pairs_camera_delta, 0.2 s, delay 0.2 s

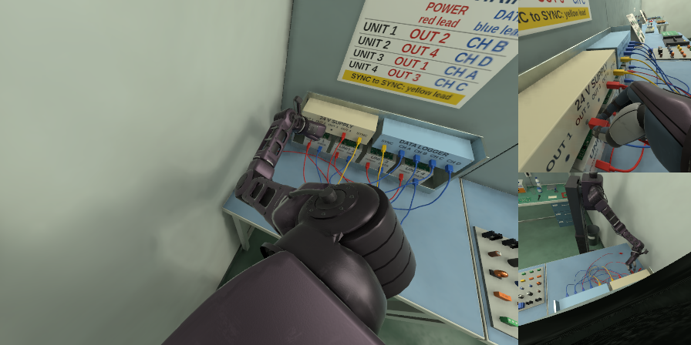R 237 -178 725, 34 -17 93, 89 37 -26, 1, tips 13 30 104, 13 50 105, 6 38 53, -9 36 47, -18 35 43. Base. Head -45 55. Camera 1526, 0 -57 -82

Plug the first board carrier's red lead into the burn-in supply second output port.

position x=+3 y=-5 z=+4 rotation rx=-0.1 ry=-0.1 rz=+0.0 grip=-1 thumb thumb_x=+3 thumb_y=+19 thumb_z=-8 index index_x=+4 index_y=-20 index_z=-9 middle middle_x=+0 middle_y=+0 middle_z=+1 ring ring_x=+1 ring_y=+0 ring_z=+0 little little_x=+0 little_y=+0 little_z=+1 | base forward=+0 left=+0 turn_left=+0.0 | head pan=+0.1 tilt=+0.0
